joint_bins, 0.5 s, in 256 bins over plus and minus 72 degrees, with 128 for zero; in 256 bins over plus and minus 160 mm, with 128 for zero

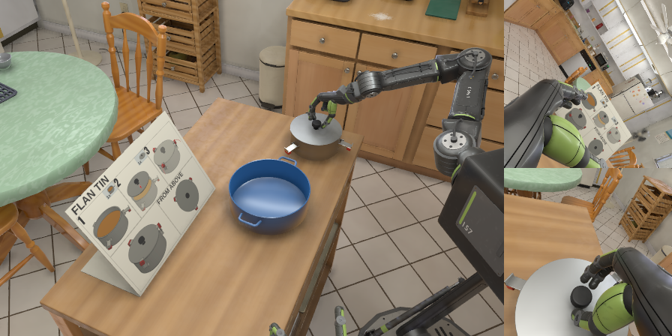R joints 68 136 -82 120 66 -40 79, 222 -637 109, 34 6 -94, 34 -94 6, 36, tips 16 22 124, 24 73 126, 6 72 125, -10 43 56, -22 41 52. L joints 53 34 -22 88 99 -47 58, 595 116 312, -3 -100 9, -100 4 6, 96, tips 15 12 123, 21 -106 124, 4 -106 125, -13 -107 122, -28 -104 102. Torso joints 370. Base. Camera 799 441 1031, -22 -69 -69, -95 30 0

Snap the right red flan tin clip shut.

124 131 139 127 140 124 120 118 127 129 128 128 127 128 128 127 128 128 128 132 128 126 132 128 128 128 128 128 128 128 255 128 128 128 128 128 128 128 128 128 128 128 128 128 128 128 128 128 128 128
